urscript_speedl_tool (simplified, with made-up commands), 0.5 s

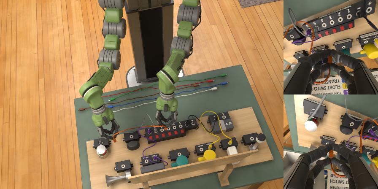R -239 1300 535, 20 91 -36, 87 1 50, 0, tips 18 -3 146, 18 6 148, -18 8 147, -18 -7 147. L 12 1302 583, -5 92 -40, 99 -1 -15, 0, tips 18 4 145, 18 -5 145, -18 -9 146, -18 6 146. Base. Camera 1496, -7 87 49, 100 8 0

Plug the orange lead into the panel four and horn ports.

right: speedl(in_tool([-0.001, 0.012, 0.003, 0.00, -0.02, 0.02]), a=5)
right: rq_move(255)
right: set_thumb([0.000, 0.000, 0.000])
right: set_index([0.000, 0.000, 0.000])
right: set_middle([0.000, 0.000, 0.000])
right: set_ring([0.000, 0.000, 0.000])
left: speedl(in_tool([-0.001, -0.015, 0.004, 0.00, -0.02, -0.02]), a=5)
left: rq_move(255)
left: set_thumb([0.000, 0.000, 0.000])
left: set_index([0.000, 0.000, 0.000])
left: set_middle([0.000, 0.000, 0.000])
left: set_ring([0.000, 0.000, 0.000])
set_base([0.000, 0.000, 0.000])
